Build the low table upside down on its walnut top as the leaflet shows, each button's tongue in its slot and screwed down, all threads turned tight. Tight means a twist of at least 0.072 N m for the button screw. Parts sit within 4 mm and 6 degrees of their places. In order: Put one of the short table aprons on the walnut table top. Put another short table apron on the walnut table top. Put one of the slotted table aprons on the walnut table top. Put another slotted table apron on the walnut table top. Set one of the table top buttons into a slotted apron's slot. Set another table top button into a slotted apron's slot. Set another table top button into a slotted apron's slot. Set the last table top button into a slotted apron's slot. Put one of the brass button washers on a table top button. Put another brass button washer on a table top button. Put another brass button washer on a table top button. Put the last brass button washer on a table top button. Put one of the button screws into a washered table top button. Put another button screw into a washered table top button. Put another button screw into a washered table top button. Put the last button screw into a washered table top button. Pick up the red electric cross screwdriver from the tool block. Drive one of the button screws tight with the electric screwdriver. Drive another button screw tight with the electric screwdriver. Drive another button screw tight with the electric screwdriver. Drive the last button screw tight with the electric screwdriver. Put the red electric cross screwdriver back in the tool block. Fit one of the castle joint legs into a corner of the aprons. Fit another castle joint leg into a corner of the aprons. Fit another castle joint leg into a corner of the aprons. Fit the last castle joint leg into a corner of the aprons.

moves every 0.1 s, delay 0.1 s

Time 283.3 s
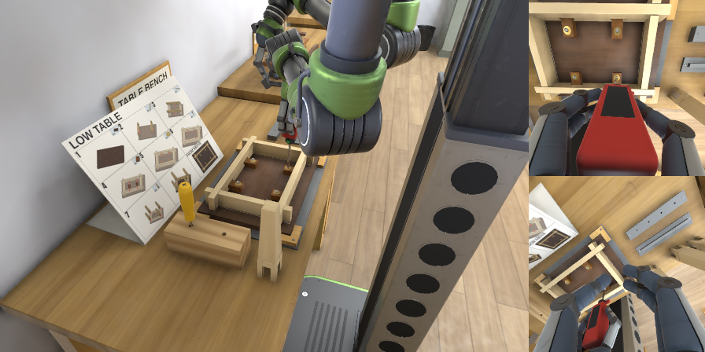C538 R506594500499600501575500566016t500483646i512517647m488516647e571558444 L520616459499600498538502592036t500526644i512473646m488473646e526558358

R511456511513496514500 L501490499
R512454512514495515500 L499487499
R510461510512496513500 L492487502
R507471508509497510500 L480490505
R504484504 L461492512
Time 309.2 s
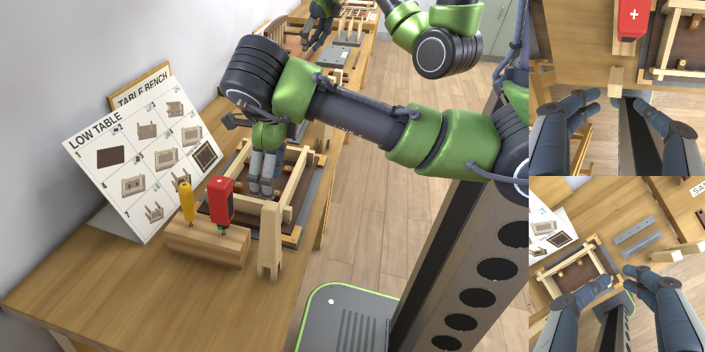C538 R534573498476595520570503571016t500483646i512517647m488516647e596557430 L504599372499600498535502594046t500532646i512469647m488470647e579554332

hold
hold
hold
hold
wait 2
L500506500
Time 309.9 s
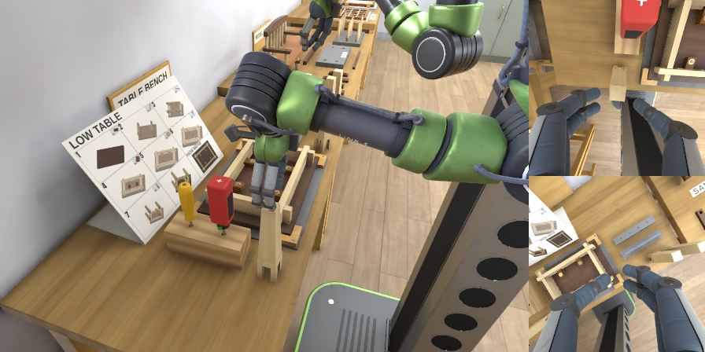C538 R533573498476595520570503571016t500483646i512517647m488516647e596557430 L504603371498600496535504593046t500532646i512469647m488470647e581553331

L499514500501501499500
L499524500
L499531500
L500533500
L500530499
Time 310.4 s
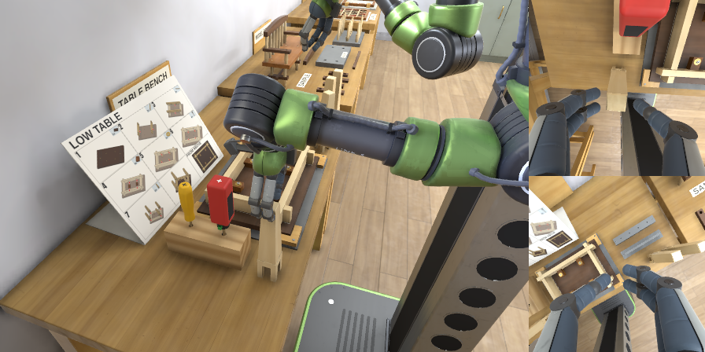C538 R533573498476595520570503571016t500483646i512517647m488516647e596557430 L504611371499600497536503593046t500532646i512469647m488470647e581553332

L501522499
L501515499
hold
hold
L500500500
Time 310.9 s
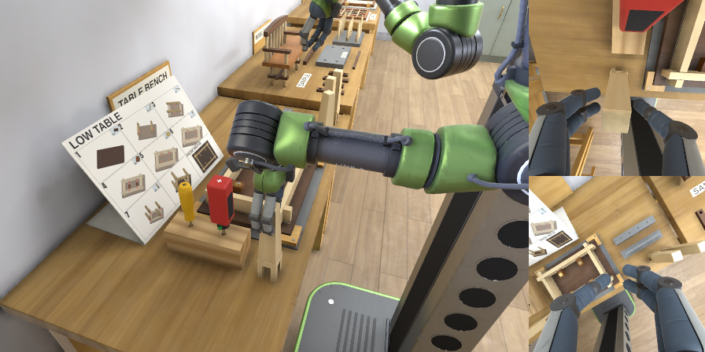C538 R533573498476595520570503571016t500483646i512517647m488516647e596557430 L504619371499600497536503593046t500532646i512469647m488470647e580554332

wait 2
Lt500495500i500505500m500505500
hold
Lt500495500i500505500m500505500
Lt500494500i500505500m500505500
Lt500494500i500505500m500505500
